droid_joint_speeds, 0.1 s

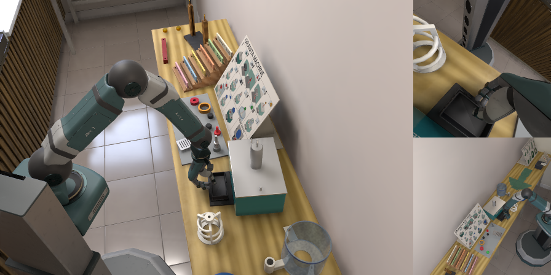R joints 48 46 110 28 -157, 345 -360 839, 16 -53 -84, -29 79 -55, 14, tips 15 32 124, 24 61 126, 6 61 125. Torso joints 692. Base. Camera -386 -654 1954, 63 25 -74, 31 -95 -6

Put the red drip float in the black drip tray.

[-0.05, -0.33, 0.08, 0.18, 0.27, 0.77, 0.000, -0.026, 0.000, 0.000, 0.020, 0.000, 0.000, 0.025, 0.005, 0.000, 0.000, 0.000, 0.00]
